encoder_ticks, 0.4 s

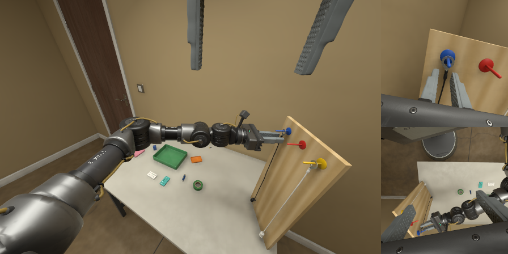R joints 161 -1 -125 72 68 106 -59, 316 8 1541, 0 0 -100, 0 100 0, 110. L joints 86 13 -94 89 4 4 -94, 589 -179 1270, 19 -98 0, -98 -19 0, 22. Torso joints 836. Base. Head 16 32. Camera 136 25 1554, 81 24 -53, 28 -96 0
3883,2041,627,2871,2820,3255,1374,110,3024,2199,983,3059,2099,2089,978,22,836,0,0,2048,2232,2412

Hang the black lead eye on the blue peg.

3883,2041,627,2871,2820,3256,1374,110,3023,2295,986,3121,2095,2124,974,77,836,0,0,2048,2232,2412
